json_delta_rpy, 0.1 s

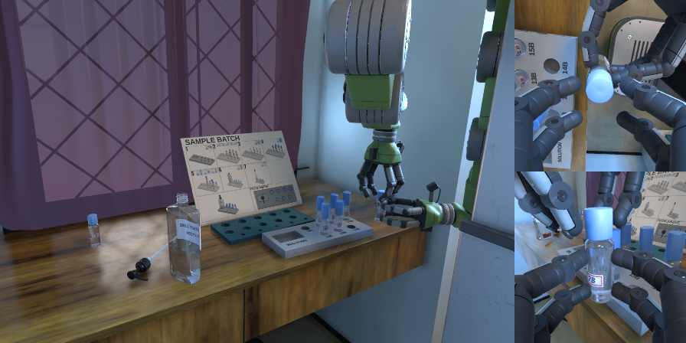R 296 -124 851, 58 82 0, 82 -58 -1, 18, tips 18 -17 145, 18 17 145, -18 18 146, -18 -16 145. L 299 -98 905, -1 0 -100, -100 -9 1, 34, tips 19 25 146, 18 -25 146, -18 -25 147, -18 25 147. Base. Camera -347 646 1206, 85 -47 -25, -48 -88 1

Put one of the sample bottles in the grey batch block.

{"right": {"grip": 0.01, "thumb": {"thumb_x": 0.0, "thumb_y": 4.6, "thumb_z": -4.0}, "index": {"index_x": 0.0, "index_y": -6.1, "index_z": -6.5}, "middle": {"middle_x": 0.0, "middle_y": -6.1, "middle_z": -6.5}, "ring": {"ring_x": 0.0, "ring_y": 6.1, "ring_z": -6.5}}, "left": {"position": {"x": 0.0, "y": 0.5, "z": -0.5}, "rotation": {"roll": 0.0, "pitch": -0.3, "yaw": -0.2}, "grip": 0.11, "thumb": {"thumb_x": 0.0, "thumb_y": -4.0, "thumb_z": 0.0}, "index": {"index_x": 0.0, "index_y": 3.3, "index_z": 0.0}, "middle": {"middle_x": 0.0, "middle_y": 3.4, "middle_z": 0.0}, "ring": {"ring_x": 0.0, "ring_y": -3.3, "ring_z": 0.0}}}
